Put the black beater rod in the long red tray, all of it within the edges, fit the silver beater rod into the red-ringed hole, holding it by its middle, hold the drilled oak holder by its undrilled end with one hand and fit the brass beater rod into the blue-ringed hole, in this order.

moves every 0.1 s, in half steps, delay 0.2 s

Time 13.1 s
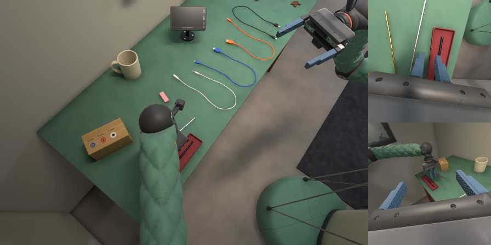C566 R573603346411519459459503591110e698688399 L497669308524596515572493431022e509603176

L505492540545502463500
L507498537542502467503
L507512529535500473500
L505524521526500481500
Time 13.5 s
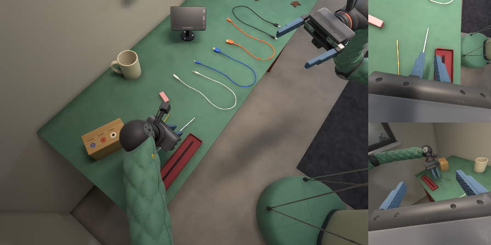C566 R573603346411519459459503591110e698688399 L498668316548577542569496427022e510614173

L503534514516500488500e504540516
L504538507509500494500
L502532501
L502522500
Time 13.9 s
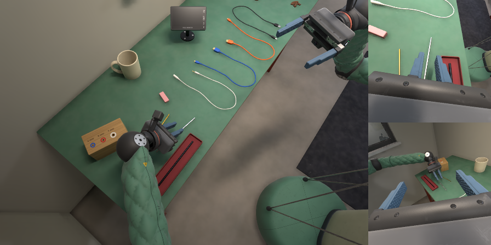C566 R573603346411519459459503591110e698688399 L498673320557563553568500427025e512624173

L502508500
hold
hold
L502498501500500500497
